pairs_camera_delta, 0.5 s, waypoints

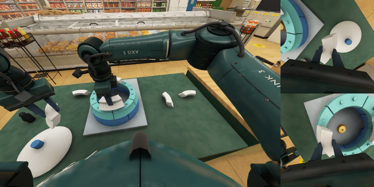R -131 26 414, 0 69 72, -17 -71 68, 32. L -346 67 359, 0 70 71, -77 45 -45, 32. Base. Head 0 46. Camera 481, 0 -70 -72

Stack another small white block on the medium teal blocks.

R: position x=+1 y=+10 z=+10 grip=-32 | L: position x=+0 y=+0 z=+0 grip=-32 | base forward=+0 left=+0 turn_left=+0.0
